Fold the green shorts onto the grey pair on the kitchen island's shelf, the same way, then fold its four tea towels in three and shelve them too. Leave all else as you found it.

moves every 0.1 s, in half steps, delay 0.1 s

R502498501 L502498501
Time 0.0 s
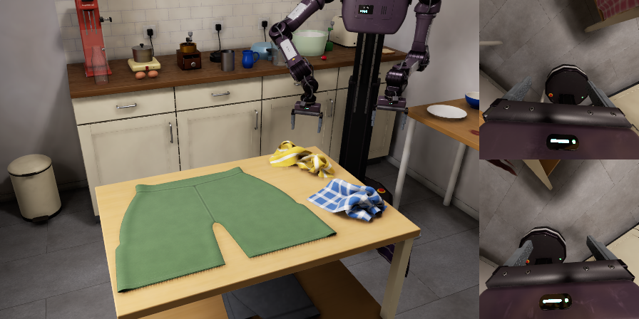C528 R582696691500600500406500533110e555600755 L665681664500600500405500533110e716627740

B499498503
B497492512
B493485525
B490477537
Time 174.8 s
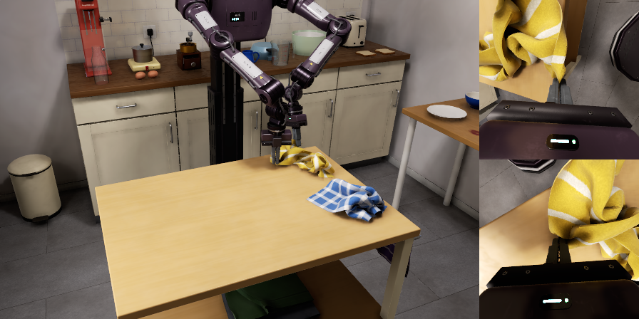C528 R538690605501600499600499496002e483589648 L566690642511594468465533588003e611586706

R476454511498528499500e438500473 L501454494503502503500
R479448508497530497500e446498479 L500448489502502505500
R480446506497532497500 L502446490502502505500
R481444505497534497500 L504446491502500505500
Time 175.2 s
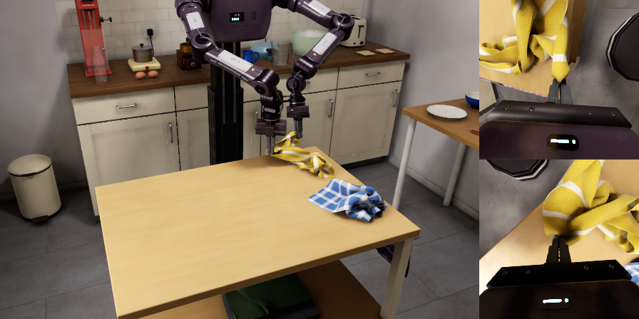C528 R534679606502600496596497473002e468590642 L567679639507595470465530589003e614581707

R481446505496534498500 L501446492504500506500
R481446505496532498500 L502444490502502505500
R481444505497532497500e476478485 L501442492502502505500
R481440505500532496500e476464479 L503438493505500504500
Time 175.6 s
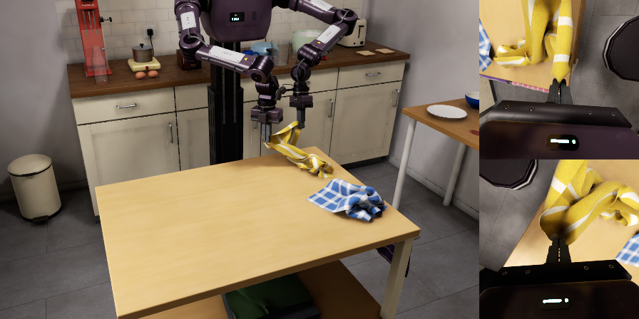C528 R530667607503600492586494450002e460587639 L568667637502596472465527590003e616576707

R479434504500532496500e475456478 L502432490506500502500e503460484
R477428503502530494500e471446476 L502428490506500502500e501456483
R479424504503530493500e469434476 L502424490506500502500e500460485
R479424504503530493500e469432480 L503426493506500502500e496460483
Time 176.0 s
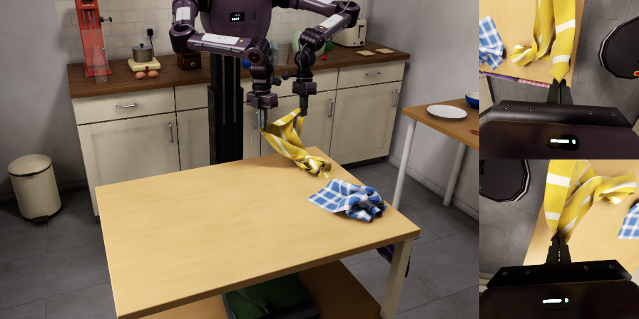C528 R525652607506600492572490431002e452576634 L569651635500597476464523590003e617567705

R479422504503528493500e470432485 L504424491506500502500e496446483
R479424504503528493500e472434490 L502424490506500502500e495434481
R479424504502530494500e475438493 L501424492506500501500e493428482
R480424502501530494500e475440498 L501424492506500502500e487424485
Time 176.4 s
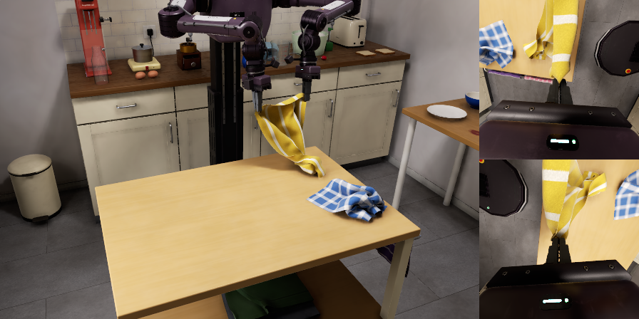C528 R521635607510599492555488417002e444561632 L569634632499598479464519591003e617553702

R481422503501528492500e476440500 L503424493506500502500e488428493
R483422504503526493500e480440502 L502422494506500502500e482430492
R486422503503520497500e489438506 L502422496506502502500e480428496
R488422502e497432507 L503422497504500502500e478428501
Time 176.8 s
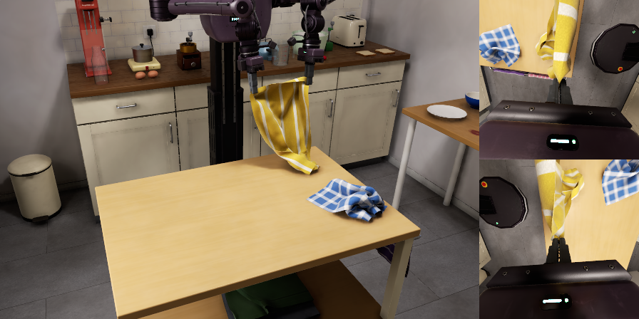C528 R517618608513599491537487408002e438547632 L570617630497599484464514592003e614537702

R491422500502502501500e502428512 L503422497504500502500e475430502
R491422500504500502500e505428513 L503422497e472430505
R493420501e508430517 L503420499502500501500e468432508
R493420501502500501500e511432520 L501420498504500500500e466434509
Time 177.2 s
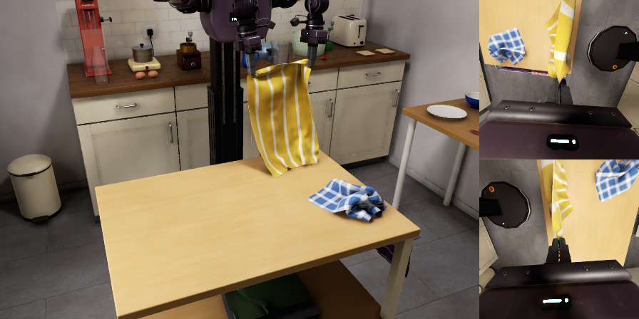C528 R516601607512599493537489408002e438531636 L571600629496599486464512592003e609521705

R493422501504500502500e514434523 L503422499e461436509
R493422501e517434527 L501422498502500501500e463444510
R493430501502500501500e517444527 L500430500502500501500e464454508
R495446502502500501500e516458522 L502446501502500501500e468466503
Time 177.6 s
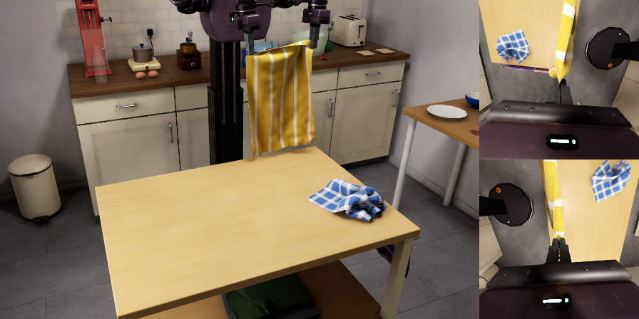C528 R514584607512599495537491408002e439517642 L571583629496599488464510593003e601508708

R497466501e516474513 L502468501502500501500e478482499
L502486501
hold
hold
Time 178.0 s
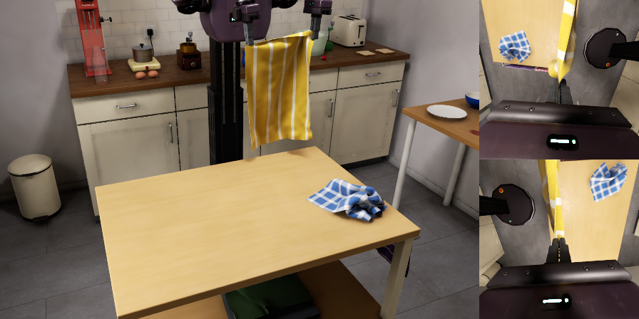C528 R514580606511599496537492407002e440514644 L572579628495599488464509593003e599505709

L498500504
R498498506
hold
hold
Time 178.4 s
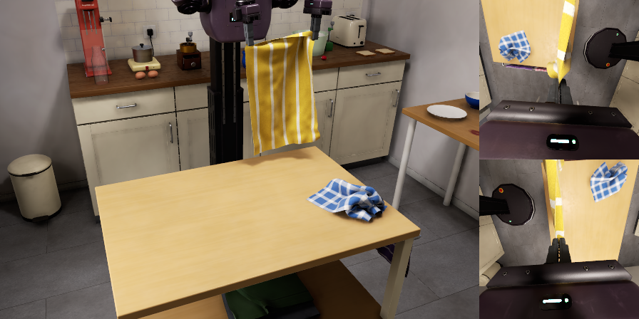C528 R514580607511599496537492407002e440514644 L571579628495599488464509593003e599505709

hold
hold
hold
hold
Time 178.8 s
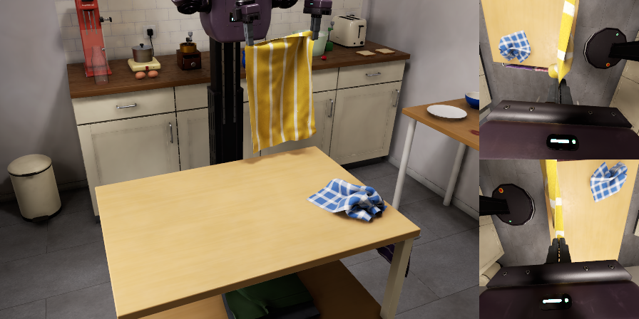C528 R514580607511599496537492407002e440514644 L571579628495599488464509593003e599505709

L499500506
hold
L500498504
hold
